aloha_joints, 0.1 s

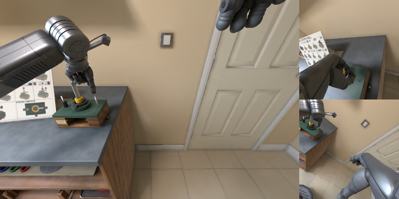R joints 169 27 -76 89 -61 115 -108, 304 -88 386, -3 0 -100, 100 0 -3, 96, tips 15 -12 123, 21 106 124, 4 106 125, -13 107 122, -28 104 102. L joints 124 36 -80 83 63 -104 86, 639 244 174, 15 -10 -98, -70 -71 -3, 3, tips 15 -35 124, 16 -61 125, 7 -45 62, -10 -43 56, -22 -42 51. Torso joints 134. Base. Head 0 17. Camera 215 1 369, 86 0 -52, 0 -100 0
[2.168, 0.634, -1.396, 1.446, 1.107, -1.815, 1.499, 0.04, 0.015, -0.035, 0.124, 0.016, -0.061, 0.125, 0.007, -0.045, 0.062, -0.010, -0.043, 0.056, -0.022, -0.042, 0.051, 2.954, 0.468, -1.335, 1.550, -1.071, 2.014, -1.887, 1.00, 0.015, -0.012, 0.123, 0.021, 0.106, 0.124, 0.004, 0.106, 0.125, -0.013, 0.107, 0.122, -0.028, 0.104, 0.102, 0.134, 0.000, 0.000, 0.000, -0.001, 0.297]

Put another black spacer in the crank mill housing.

[2.167, 0.633, -1.396, 1.446, 1.107, -1.815, 1.499, 0.00, 0.016, -0.044, 0.121, 0.017, -0.051, 0.122, 0.007, -0.045, 0.062, -0.010, -0.042, 0.056, -0.022, -0.042, 0.051, 2.953, 0.468, -1.335, 1.550, -1.072, 2.014, -1.887, 1.00, 0.015, -0.012, 0.123, 0.021, 0.106, 0.124, 0.004, 0.106, 0.125, -0.013, 0.107, 0.122, -0.028, 0.104, 0.102, 0.134, 0.000, 0.000, 0.000, 0.000, 0.299]
